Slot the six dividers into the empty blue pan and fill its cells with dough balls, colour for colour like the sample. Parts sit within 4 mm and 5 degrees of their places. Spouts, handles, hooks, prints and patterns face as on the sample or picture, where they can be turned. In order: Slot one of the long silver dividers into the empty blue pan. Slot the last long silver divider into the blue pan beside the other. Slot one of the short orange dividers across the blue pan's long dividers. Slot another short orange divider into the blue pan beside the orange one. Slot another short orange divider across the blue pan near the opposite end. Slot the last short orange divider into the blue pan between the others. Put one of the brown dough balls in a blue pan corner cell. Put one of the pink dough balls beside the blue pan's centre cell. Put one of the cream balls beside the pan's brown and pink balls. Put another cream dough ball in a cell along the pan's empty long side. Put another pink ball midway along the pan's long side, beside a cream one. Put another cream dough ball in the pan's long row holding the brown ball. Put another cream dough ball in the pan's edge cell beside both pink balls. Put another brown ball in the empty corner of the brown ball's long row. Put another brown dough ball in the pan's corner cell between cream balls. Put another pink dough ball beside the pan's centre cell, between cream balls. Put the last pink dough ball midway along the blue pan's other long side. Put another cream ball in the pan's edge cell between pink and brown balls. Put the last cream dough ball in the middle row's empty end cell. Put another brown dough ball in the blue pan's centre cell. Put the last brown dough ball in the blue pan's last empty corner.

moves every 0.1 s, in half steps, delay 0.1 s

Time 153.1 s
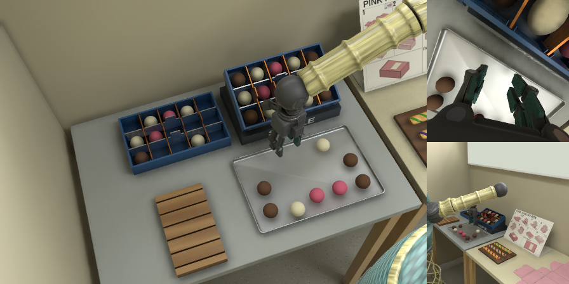C557 R533791437499600500584501555052e639683465

hold
R499500497
R495500490500504500500
R490500480500510500500
R482500463500518500500
R474500450500526500500e452488500
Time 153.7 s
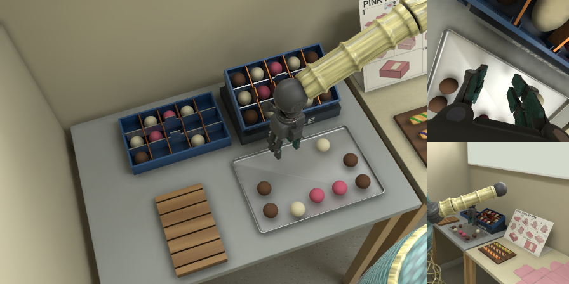C557 R532791434499600500587501550052e637682465

R471500445500530500500e446488500
R473502445500534500500e446486498
R474502448500534500500e445486495
R476502449500532500500e449490497
R474500448500534500500
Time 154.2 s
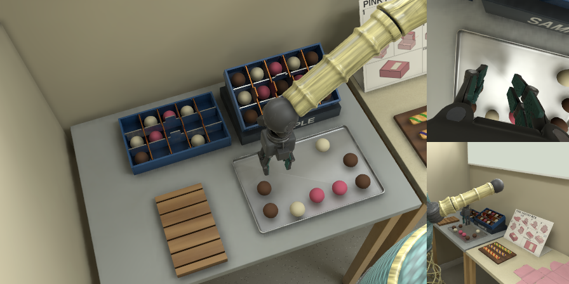C557 R524792418499600501598500519052e620677464

R472502447497534501500
R472502447497532501500
R474502448500528500500e446492491
R480500458500520500500
R487500475500512500500
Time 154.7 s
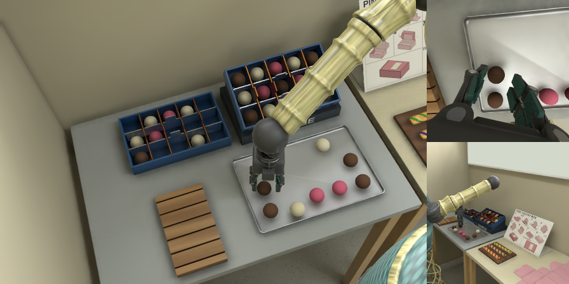C557 R517792404499600500600501491052e604674461

R495500488
R499500496499502502500
R500500500
hold
hold
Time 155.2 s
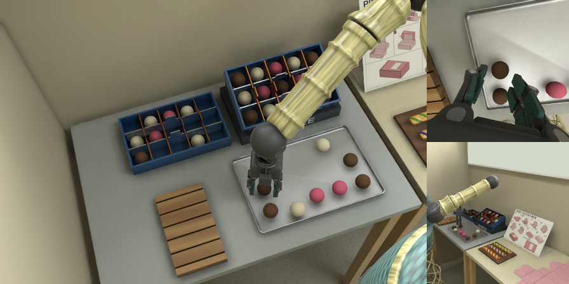C557 R516792403499600500599501488052e603674461

hold
R500514500
R500530500
R500536500e486524506
R500534500
R500524500500500500500
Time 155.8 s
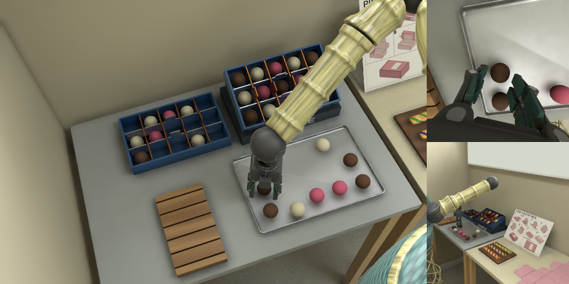C557 R516798403499600500599501488052e601677462

R500512500
R500504500
hold
R500500500500500500485
hold
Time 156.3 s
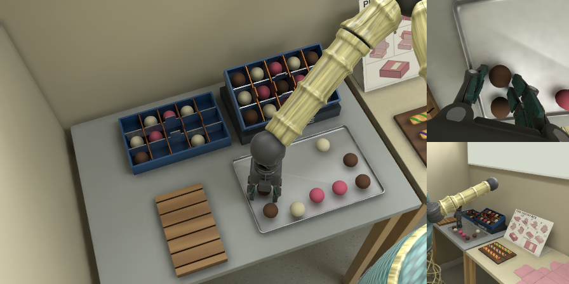C557 R516801403499600500599501488052e599679462

hold
hold
R501496498
R501488498500500500497
R500476500500500500496
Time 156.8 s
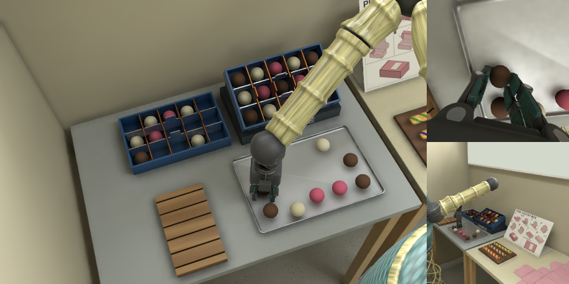C557 R516801403499600500599501488038e599679462

R497458501500502500490e518480495
R495442503500506500505e525476495
R484438516500510500500e526474496
R472442537500514500500e519476493
R457462558500518500496e508490496
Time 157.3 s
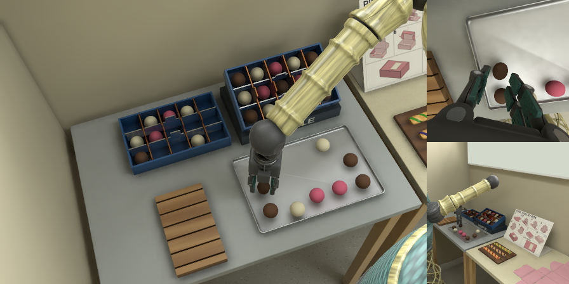C557 R515789405499600500599501484041e605673461

R446480571501520498500e494502500
R440494578500522500500e483510501
R438498579500522500500e479512502
R440500578500520500500e475512500
R440500578502520501500e471512499
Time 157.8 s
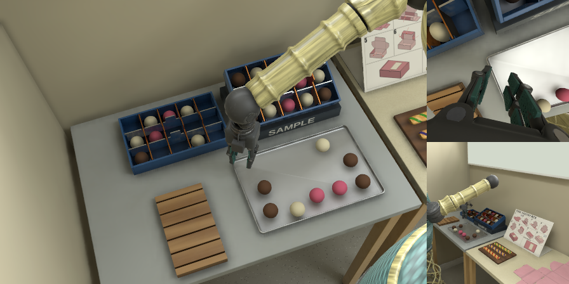C557 R500783424499600500594500465037e603673461

R439502580502520501500e469514499
R440502578502518501500e467516498
R447510567502514501500e466520500
R459516552501510503500e470522501
R475520532
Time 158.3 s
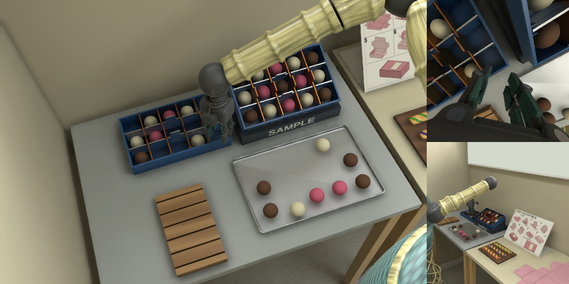C557 R483784447500600499586500448037e592679461

R490520512
R497512501502500501500
hold
hold
hold
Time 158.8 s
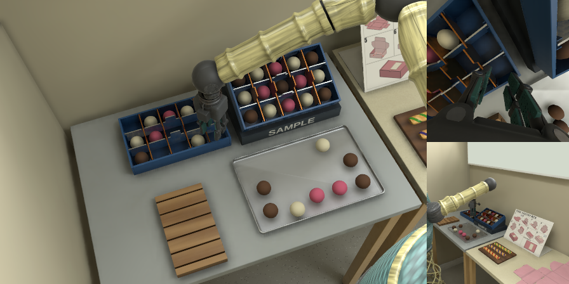C557 R481788450499600500585501447037e591681461

hold
hold
R501488498
R504478493500496500515
R519474472500490500500
R536476453500486500500e531482501
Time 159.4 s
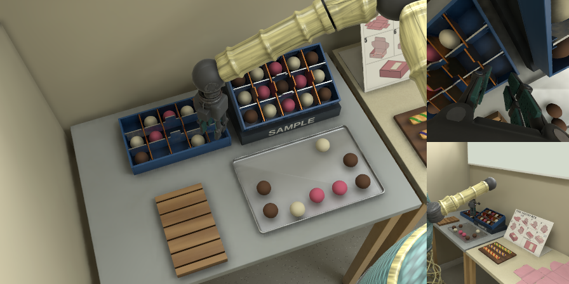C557 R482785448499600500586501449046e593678460

R550484434500478500500e537486503
R561494419500472500500e539484502
R564498415500470500500e535486501
R565498413499468497500e531488501
R565498413499468497500e527488500
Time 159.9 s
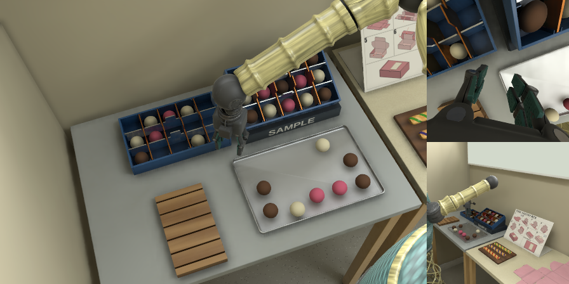C557 R496782430498600501595502468052e602674461

R565502413498470499500e523488499
R564506415498474499500e517492499
R558512422501478498500e508500502
R541530442501486498500e492512504
R525544466e484516503
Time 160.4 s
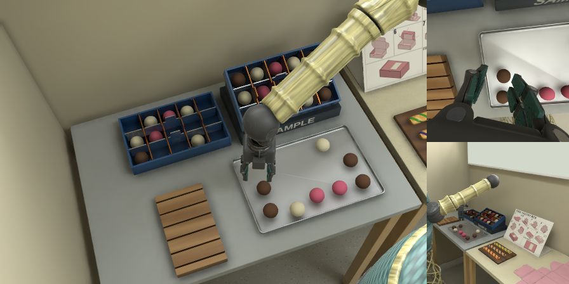C557 R514784406499600501600501496052e606673461

R511542487
R504530495498500499500
R501514498
hold
R498500499
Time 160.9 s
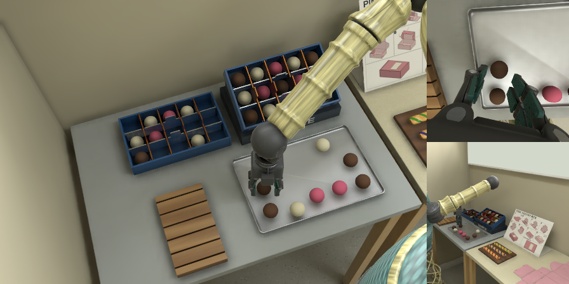C557 R517792403499600500600501497052e604675461

hold
R500502500
R498514499
R497528501
R497534501e486522506
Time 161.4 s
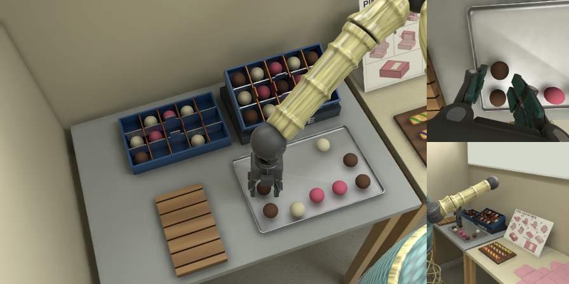C557 R516795403499600500600501497052e603676462

R498534499
R500524500
R500512500
hold
hold
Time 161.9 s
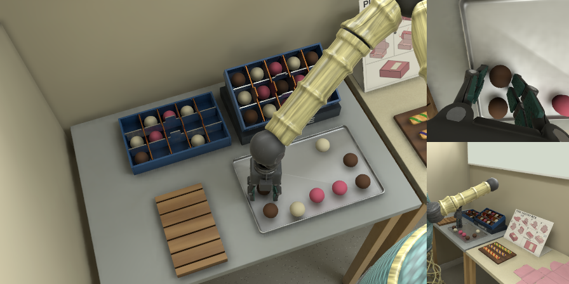C557 R516801403499600500600501497052e600680463

R500500500500500500485
hold
hold
hold
R501498498
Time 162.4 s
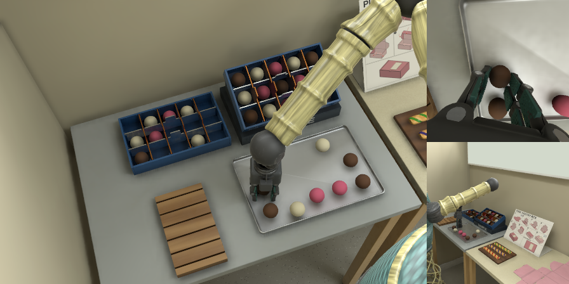C557 R516801403499600500600501497038e600680463

R501488498
R498476499
R498458499500504500497e516478495
R497442503500508500496e526474496
R486436519500512500490e527474494
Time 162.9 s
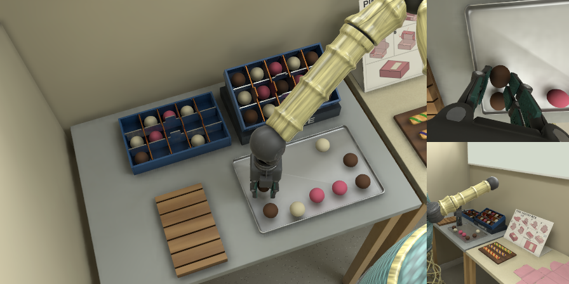C557 R516793403499600500600501494035e603675462

R472440537500516500500e521476494
R455460555500520500504e508488496
R444480571500524500500e492498498
R440494578500526500500e485510502
R439498580500526500500e479512502
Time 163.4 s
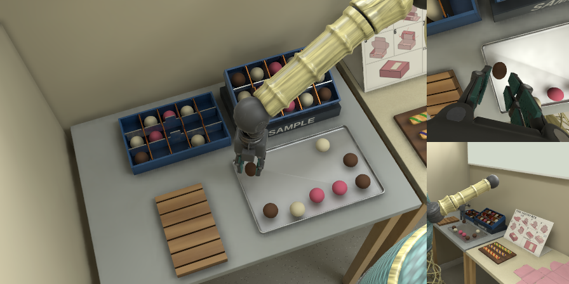C557 R505783417499600500597501476037e605672461

R439500580500526500500e473512500
R440500578502526501500e469512499
R440500578502524501500e467514498
R441502576502522501500e465516497
R447510567502516501500e465516497
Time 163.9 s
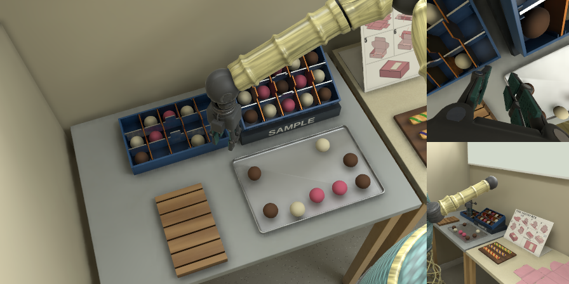C557 R489783439500600499589500454037e598676461

R458516554502510501500e469518499
R475522532501506503500
R490522512
R497512501
hold
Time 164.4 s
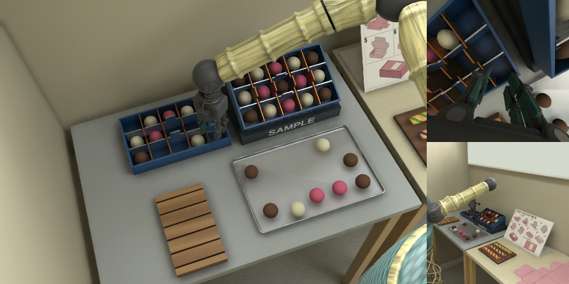C557 R481788450499600500585501447037e591681461

hold
hold
hold
hold
hold
